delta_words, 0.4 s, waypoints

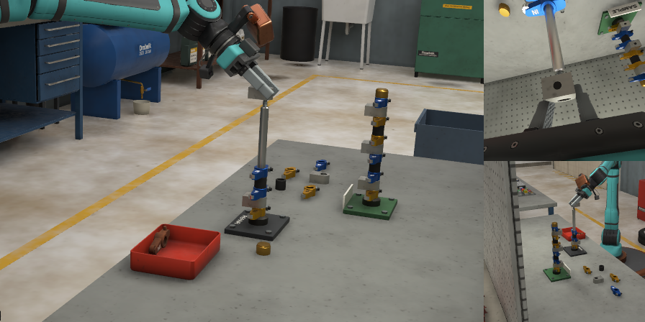R 75 306 1685, 73 64 -24, 31 0 95, 32. Camera 615, 1 26 96, 100 -5 0

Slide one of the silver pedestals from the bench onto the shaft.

R down 17 tipaway 0 close 10
